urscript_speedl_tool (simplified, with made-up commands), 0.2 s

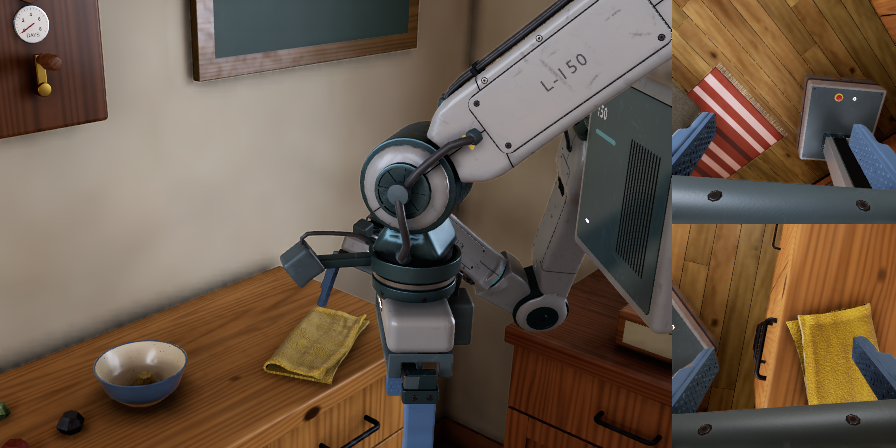R 40 602 1196, -32 92 -22, -87 -19 45, 110. L 63 379 560, 0 100 0, -4 0 100, 110. Camera 730, 0 35 94, 100 -1 0

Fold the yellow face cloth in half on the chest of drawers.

right: speedl(in_tool([-0.005, 0.076, 0.139, 0.36, -0.10, -0.09]), a=5)
right: rq_move(10)
left: speedl(in_tool([0.000, 0.000, 0.000, 0.00, 0.00, 0.00]), a=5)
left: rq_move(0)
